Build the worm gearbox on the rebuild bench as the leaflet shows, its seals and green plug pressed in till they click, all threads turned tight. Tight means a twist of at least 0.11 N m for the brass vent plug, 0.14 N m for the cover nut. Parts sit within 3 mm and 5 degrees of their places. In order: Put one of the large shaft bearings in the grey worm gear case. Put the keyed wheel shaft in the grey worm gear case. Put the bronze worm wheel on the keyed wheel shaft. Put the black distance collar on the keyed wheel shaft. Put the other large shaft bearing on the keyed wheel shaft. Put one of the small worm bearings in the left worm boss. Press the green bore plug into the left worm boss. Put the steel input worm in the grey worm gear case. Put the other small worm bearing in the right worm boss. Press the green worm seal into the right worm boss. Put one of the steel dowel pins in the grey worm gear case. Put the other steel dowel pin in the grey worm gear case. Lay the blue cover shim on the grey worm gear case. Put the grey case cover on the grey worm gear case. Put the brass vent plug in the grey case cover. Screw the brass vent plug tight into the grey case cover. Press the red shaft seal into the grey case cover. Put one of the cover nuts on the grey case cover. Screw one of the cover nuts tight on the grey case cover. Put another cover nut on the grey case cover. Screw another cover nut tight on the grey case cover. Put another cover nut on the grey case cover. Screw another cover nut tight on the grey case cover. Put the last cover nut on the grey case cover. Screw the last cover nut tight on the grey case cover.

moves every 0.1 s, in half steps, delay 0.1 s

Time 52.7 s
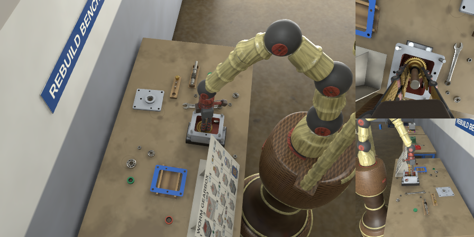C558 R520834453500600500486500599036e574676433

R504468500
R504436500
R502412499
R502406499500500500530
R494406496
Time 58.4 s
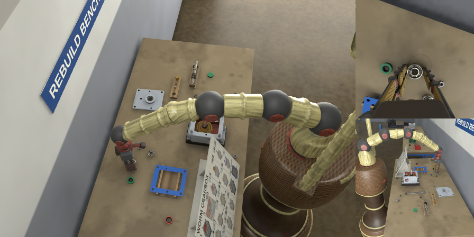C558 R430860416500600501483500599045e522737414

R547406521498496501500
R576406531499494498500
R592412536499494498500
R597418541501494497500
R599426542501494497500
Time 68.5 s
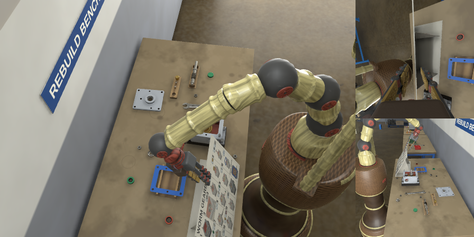C558 R511794367549587492415550516036e564677396

hold
hold
R513516500500502500500
R524534499500504500500
R529540499
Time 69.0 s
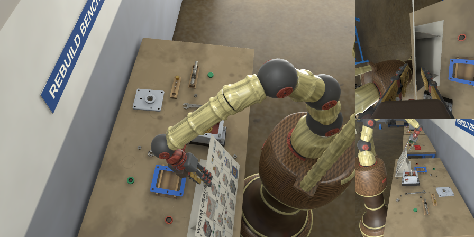C558 R513797367549587491415550516036e564677396

R523532497
R515518499
hold
hold
R503496501500500500464
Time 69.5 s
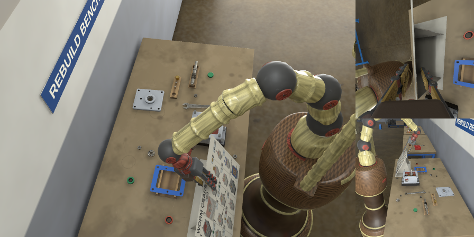C558 R517805367549586491415550517036e564679395

hold
hold
hold
hold
hold
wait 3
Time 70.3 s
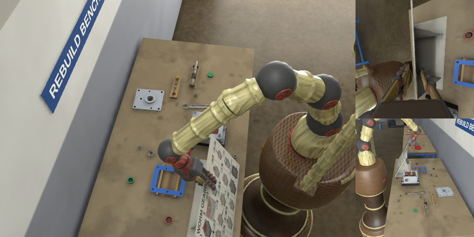C558 R517805367549586491415550517029e564679395

hold
hold
hold
hold
hold
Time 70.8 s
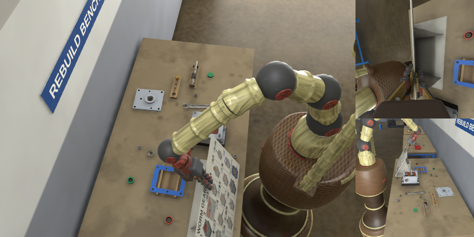C558 R517805367549586491415550517003e563679395

hold
hold
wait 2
R505496502
hold
hold
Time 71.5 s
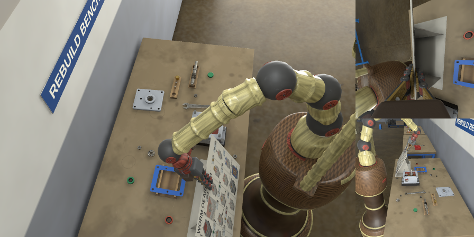C558 R517805367549586490415550517003e564678395

hold
R499468498500508500500
R488440495500518500500
R457432481498536501500
R426444468500554500500
R400460461500568500500
